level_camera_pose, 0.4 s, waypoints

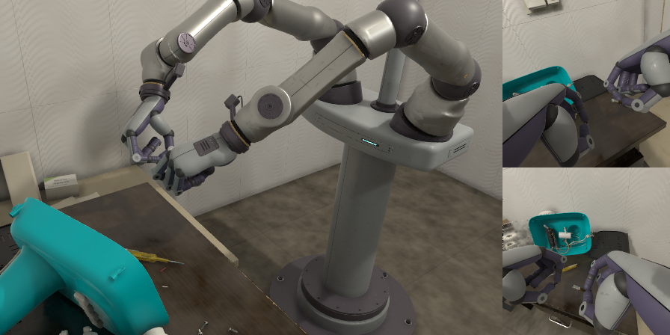R -157 490 856, 49 77 -42, -76 14 -63, 0, tips 17 42 113, 23 56 114, 5 32 79, -11 28 71. L -119 501 795, -32 92 21, 83 16 54, 0, tips 17 -40 113, 24 -59 114, 5 -32 86, -11 -28 76. Camera 1340, 3 49 87, 100 -5 0
R461622464549577458424514437000t500500500i500500500m500500500r500500500 L470625449468592521583516554000t500500500i500500500m500500500r500500500

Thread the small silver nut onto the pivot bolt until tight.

R471620451547576456422512438000t501508495i500495498r500500499 L477613444447577534578529556000t500498499i500504498m500500501
